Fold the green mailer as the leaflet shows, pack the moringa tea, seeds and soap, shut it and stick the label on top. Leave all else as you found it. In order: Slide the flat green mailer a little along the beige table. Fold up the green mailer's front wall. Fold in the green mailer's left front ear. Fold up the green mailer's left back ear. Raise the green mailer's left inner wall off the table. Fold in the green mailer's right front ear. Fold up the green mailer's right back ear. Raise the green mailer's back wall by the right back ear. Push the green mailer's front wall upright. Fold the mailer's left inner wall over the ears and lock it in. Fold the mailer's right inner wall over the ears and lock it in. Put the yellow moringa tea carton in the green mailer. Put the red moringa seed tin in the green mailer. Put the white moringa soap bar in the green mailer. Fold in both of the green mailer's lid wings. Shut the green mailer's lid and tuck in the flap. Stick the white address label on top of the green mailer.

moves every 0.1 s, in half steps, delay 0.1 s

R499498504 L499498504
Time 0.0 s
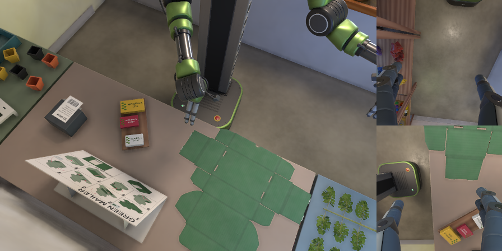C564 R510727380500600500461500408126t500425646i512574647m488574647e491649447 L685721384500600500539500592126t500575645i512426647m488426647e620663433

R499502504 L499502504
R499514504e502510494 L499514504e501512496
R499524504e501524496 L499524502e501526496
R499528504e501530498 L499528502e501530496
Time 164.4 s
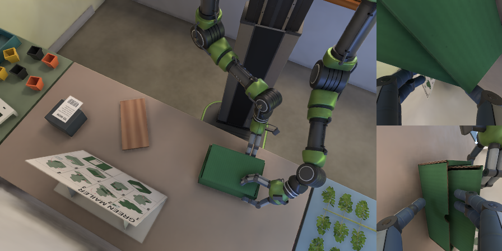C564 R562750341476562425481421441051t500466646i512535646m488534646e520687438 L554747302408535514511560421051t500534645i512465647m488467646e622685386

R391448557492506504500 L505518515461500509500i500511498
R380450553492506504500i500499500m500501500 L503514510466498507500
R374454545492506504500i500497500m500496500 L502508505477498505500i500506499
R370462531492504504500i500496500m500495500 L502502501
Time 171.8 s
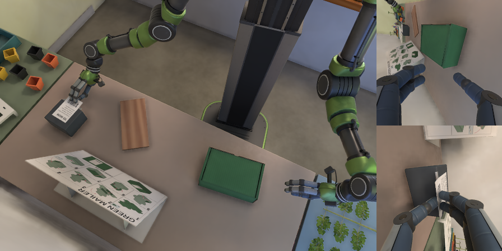C564 R378749402450526417486404478000t500492645i512507646m488507647e480677439 L590727297421558520556582486050t500534645i512467647m488467646e626683375

R512408519
R521394531i500497499m500499499
R520418528
R513452517
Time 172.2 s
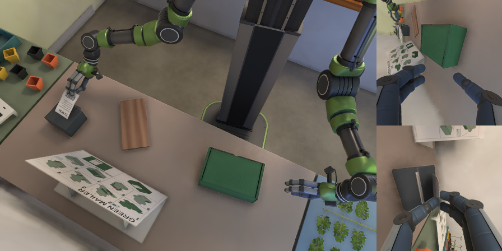C564 R379736405450527418486404477000t500492645i512508646m488506647e487681439 L590727297421558520556582486050t500534645i512467647m488467646e626683375

R506482506
hold
hold
hold
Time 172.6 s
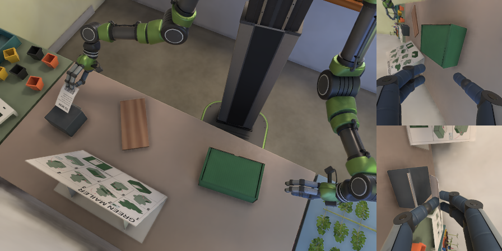C564 R381730407450527417486404478000t500492645i512507646m488507647e490682440 L591727297421558520556582486050t500534645i512467647m488467646e626683375

hold
hold
R504498501
R504498501
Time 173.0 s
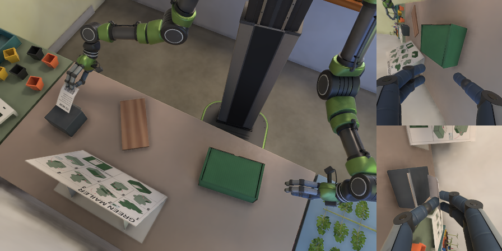C564 R381730407450526417486404478000t500492645i512507646m488507647e490682440 L591727297421558520556582486050t500534645i512467647m488467646e626683375

hold
hold
R528496463
R554496426499498502500
R574496397499496502500
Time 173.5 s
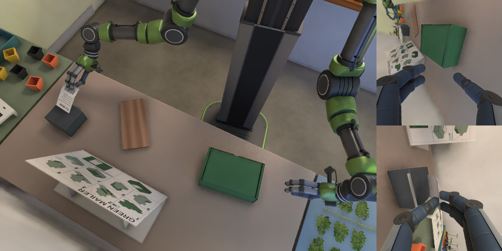C564 R381730406450526417486404478000t500492645i512507646m488507647e491682439 L590727297421558520556582486050t500534645i512467647m488467646e626683375

R580496388499494502500
R580496386
R580496386500494500500
R580496386
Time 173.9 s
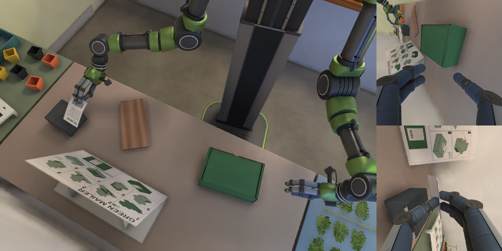C564 R394730388452526416487404477000t500492645i512507646m488507647e503685435 L591727297421558520556582486050t500534645i512467647m488467646e626683375

R580496386498494499500
R583496389
R586498393498494499500
R596498400
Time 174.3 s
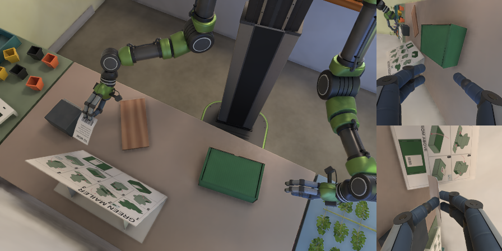C564 R407730368454526415487404477000t500492645i512507646m488507647e513686434 L591727297421558520556582486050t500534645i512467647m488467646e626683375

R604496409499494502500
R614496421
R622498435500494500500
R628498443498494499500
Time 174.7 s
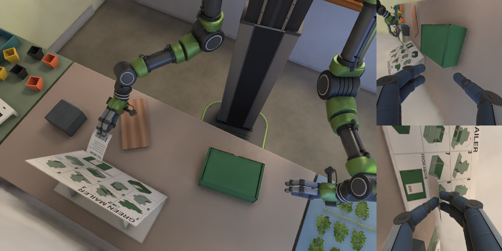C564 R423729352456526414488403477000t500492645i512507646m488507647e521687436 L591727297421558520556582486050t500534645i512467647m488467646e626683375

R630498450498494499500
R630498450498494499500
R629498452500494500500
R630498450500494500500
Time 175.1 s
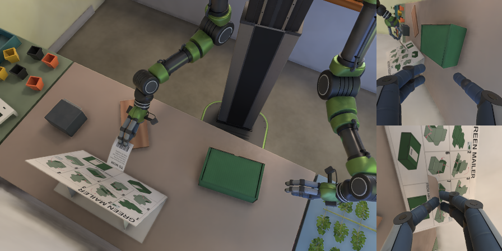C564 R445729342458526413489403476000t500492645i512507646m488507647e530686444 L591727297421558520556582486050t500534645i512467647m488467646e626683375

R629496452
R631498453498494499500
R631498453498494499500
R633498453498494499500
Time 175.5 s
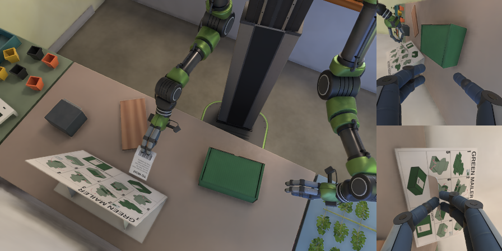C564 R466729334460526412489404476000t500492645i512507646m488507647e530685452 L591727297421558520556582486050t500534645i512467647m488467646e626683375

R634498458500494500500
R635498467500494500500
R637498478500494500500
R639498491498494499500
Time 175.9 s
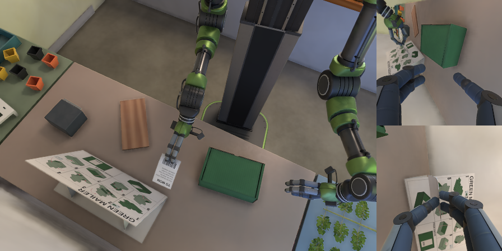C564 R489729326463526411490404476000t500492645i512507646m488507647e525685456 L591727297421558520556582486050t500534645i512467647m488467646e626683375

R639498502498494499500
R638498510500494500500
R639496515500494500500
R638498517500494500500
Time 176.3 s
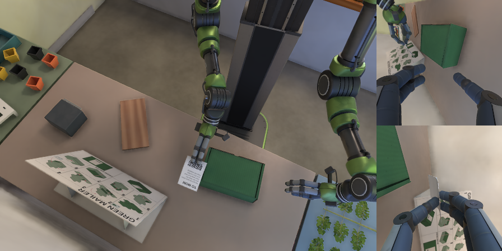C564 R512729325465526410491403476000t500492645i512507646m488507647e518685456 L591727297421558520556582486050t500534645i512467647m488467646e626683375

R638498517500494500500
R638498517500494500500
R632498517
R595498514499496497500
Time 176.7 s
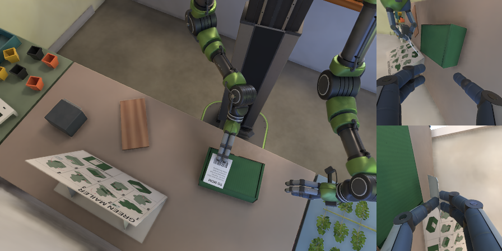C564 R535729328468526409492403475000t500492645i512507646m488507647e514685451 L591727297421558520556582486050t500534645i512467647m488467646e626683375

hold
hold
R503498503500498500500
hold
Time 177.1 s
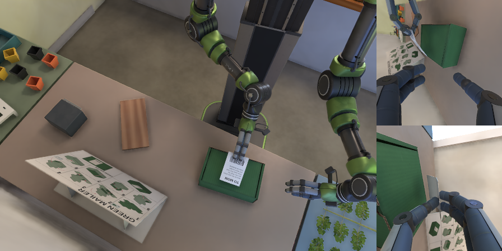C564 R547729329469526408491403476000t500492645i512507646m488507647e514686446 L591727297421558520556582486050t500534645i512467647m488467646e626683375

hold
R496514492
R496530488
R498540495
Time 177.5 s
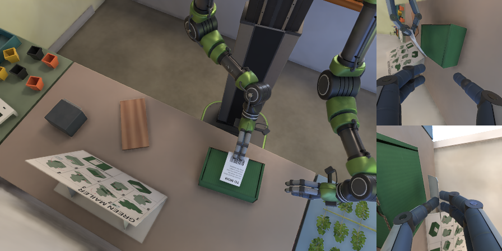C564 R547729329470526408492403476000t500492645i512507646m488507647e514686446 L591727297421558520556582486050t500534645i512467647m488467646e626683375

R501540509503500499500
R504536518510500497500
R503534520519500494500
R503530516529500489500
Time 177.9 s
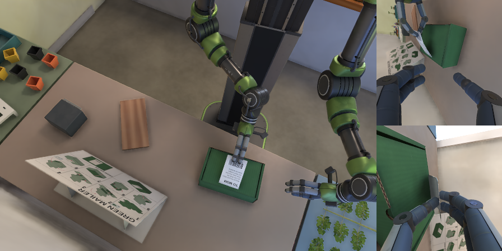C564 R547736329470527409491404474000t500492645i512507646m488507647e515686445 L591727297421558520556582487050t500534645i512467647m488467646e626683375

R502526511538500488500
R504522508536500487500
R502518505534500489500
R501516503529500489500
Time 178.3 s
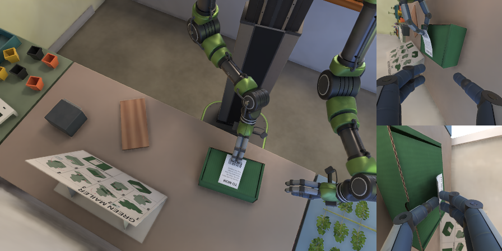C564 R548741331472545415486411457000t500492645i512507646m488507647e516686443 L591727297421558520556582486050t500534645i512467647m488467646e626683375

R501510503527500490500
hold
hold
hold
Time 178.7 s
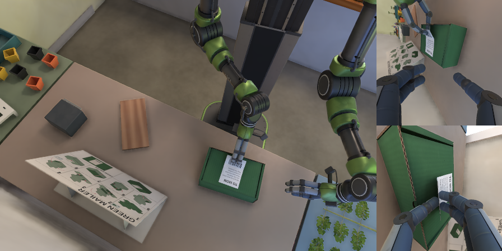C564 R548743331475559423481419444000t500492645i512507646m488507647e519687440 L591727297421558520556582486050t500534645i512467647m488467646e626683375

hold
hold
hold
R497500501
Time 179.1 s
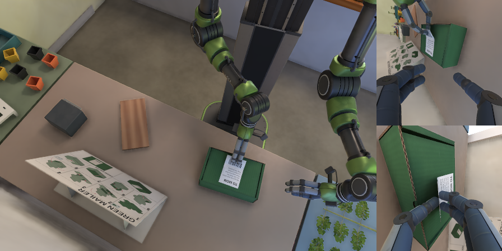C564 R548744331475560424481420443000t500492645i512507646m488507647e519687440 L591727297421558520556582486050t500534645i512467647m488467646e626683375

R497502503
hold
R497500503
hold
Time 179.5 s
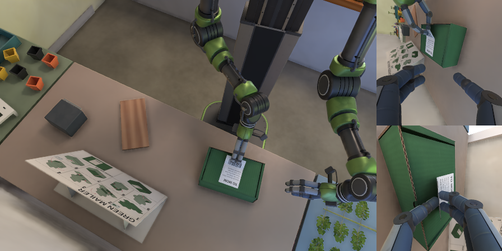C564 R548744331475560424481420443000t500492645i512507646m488507647e519687440 L591727297421558520556582486050t500534645i512467647m488467646e626683375

hold
hold
R499498502t500501500i500499499m500499500
R498494499503502499500t500499500i500499500m500499500
R497492497512508491500t500498500i500502500m500502500
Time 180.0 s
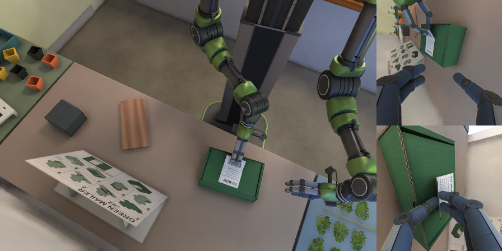C564 R547744331475560424481420443000t500492645i512507646m488507647e519687440 L591727297421558520556582486050t500534645i512467647m488467646e626683375

R496492492522516485500t500497500i500503500m500503500
R494494492531520479500t500496500i500505500m500505500
R493494491535522478500t500492500i500508500m500509500
R493496491536524477500t500482500i500516501m500516500
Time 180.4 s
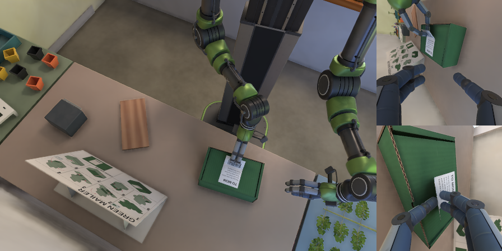C564 R547743330474569432471428437003t500489645i512510646m488509647e521687436 L591727297421558520556582486050t500534645i512467647m488467646e626683375

R491496490536524477500t500475499i500518500m500518499
R491498490536524477500t500477499m500514500
R488500492536524477500t500483499
R488504492536524477500i500503500m500503500
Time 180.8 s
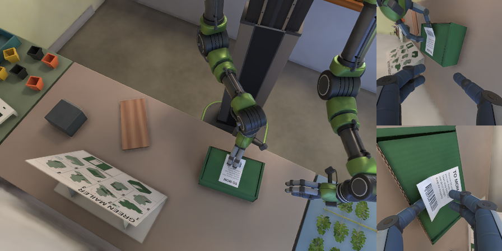C564 R546743329477584452454447429041t500469644i512527646m488527646e524686426 L591727297421558520556582486050t500534645i512467647m488467646e626683375

R486506491536524477500
R486508493536524477500t500495501
R486508493536524477500t500499501
R487508495536526477500t500502502
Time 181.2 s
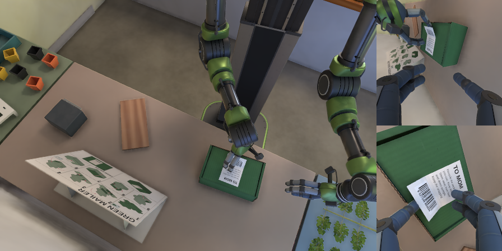C564 R544744328484595473438469428053t500459644i512530646m488530647e525684415 L591727297421558520556582486050t500534645i512467647m488467646e626683375

R487510495534524476500t500504501
R489510496533518473500t500506501
R491510497530512470500t500506501
R494506498521506476500t500506500
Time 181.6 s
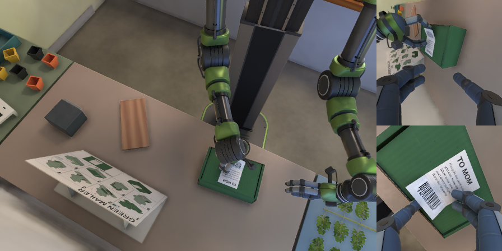C564 R542746327496600495426493433050t500462645i512530646m488530647e524681404 L591727297421558520556582486050t500534645i512467647m488467646e626683375

Rt500505500
R499508504t500503499i500498500m500498500
Rt500503499m500497500
Rt500503499i500497500
